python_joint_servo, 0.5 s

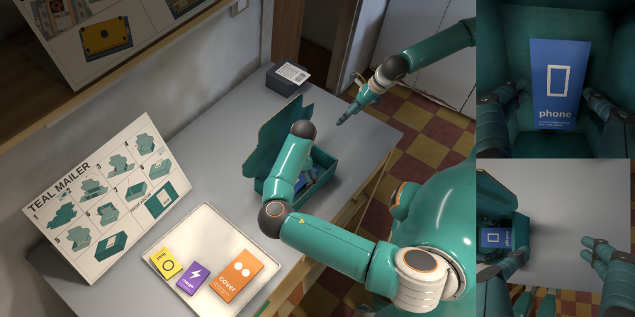R joints 131 87 -119 126 -90 48 -26, 461 -237 983, 35 17 -92, 2 -98 -18, 79, tips 0 -49 145, 12 47 147, -12 47 147. L joints 90 30 -70 86 -101 88 70, 483 2 860, 0 -1 -100, 100 -4 0, 83, tips 0 51 146, 12 -50 147, -12 -49 147. Torso joints 457. Base. Camera 107 712 2008, 40 -45 -80, -76 -65 -1
right.servo_j([2.278, 1.519, -2.079, 2.205, -1.578, 0.841, -0.452])
right.gripper.move(0.079)
right.move_thumb(0.000, -0.049, 0.145)
right.move_index(0.012, 0.047, 0.147)
right.move_middle(-0.012, 0.047, 0.147)
left.servo_j([1.566, 0.531, -1.226, 1.493, -1.757, 1.543, 1.228])
left.gripper.move(0.083)
left.move_thumb(0.000, 0.051, 0.146)
left.move_index(0.012, -0.050, 0.147)
left.move_middle(-0.012, -0.049, 0.147)
torso.move(0.457)
base.move(0.000, 0.000, 0.000)

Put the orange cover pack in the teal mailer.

right.gripper.move(0.080)
right.move_index(0.012, 0.048, 0.147)
right.move_middle(-0.012, 0.048, 0.147)
left.servo_j([1.571, 0.533, -1.222, 1.498, -1.753, 1.548, 1.231])
left.move_index(0.012, -0.049, 0.147)
